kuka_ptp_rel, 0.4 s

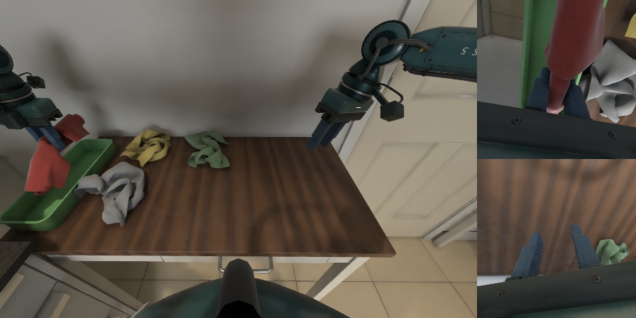R joints 118 48 -112 97 -60 77 14, 471 -192 1009, -1 26 -96, -50 83 23, 39. L joints 105 63 -100 70 95 -95 5, 504 483 977, 1 0 -100, -3 -100 0, 18. Torso joints 343. Base. Head 0 42. Camera 113 0 1278, 74 0 -67, 0 -100 0

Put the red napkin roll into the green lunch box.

R: PTP_REL {A1 -0.08, A2 -0.05, A3 -0.03, A4 -0.02, A5 -0.04, A6 -0.08, A7 0.00}
L: PTP_REL {A1 0.61, A2 -0.27, A3 -2.39, A4 -1.78, A5 0.82, A6 1.21, A7 -0.28}
L: GRIP(12.9)
